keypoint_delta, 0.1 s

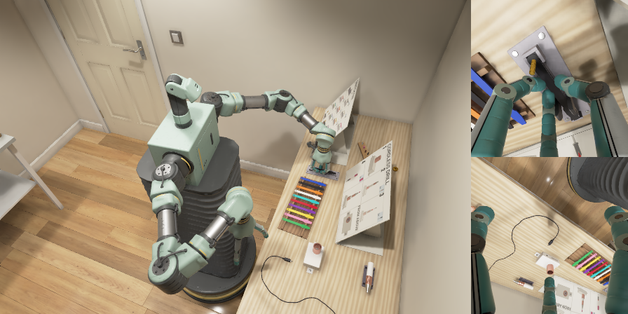R -51 1035 561, 0 100 0, 30 0 95, 142, tips 0 -82 147, 71 41 147, -71 41 147. L 334 1277 1074, 0 100 0, 40 0 91, 12, tips 0 16 147, 9 -8 146, -10 -8 146. Base. Camera 2101, -6 73 68, 100 8 0

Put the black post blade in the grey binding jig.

R500500500 L499501501496500488505500510t500494497i497504498m503503498 B500500500
